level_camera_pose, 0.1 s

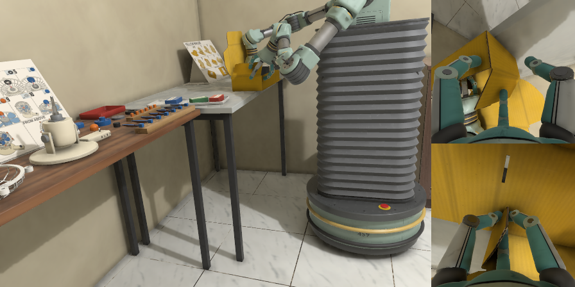R 202 253 1916, 6 100 7, -69 9 -72, 0, tips 0 -9 145, 6 3 144, -4 3 145. L 181 182 1671, -48 76 44, -51 17 -84, 85, tips 0 50 147, 45 -25 147, -44 -24 147. Base. Camera 1029, -3 30 95, 100 10 0
R550563729506600507431509428000t500500500i500500500m500500500 L545546668452576544449517416085t500500500i500500500m500500500 B500500500

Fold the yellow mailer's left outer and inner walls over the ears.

R552568728510599506432511428037t500527480i468482469m531481469 L544547672471588537434510426087t500499499i496497500m500491500
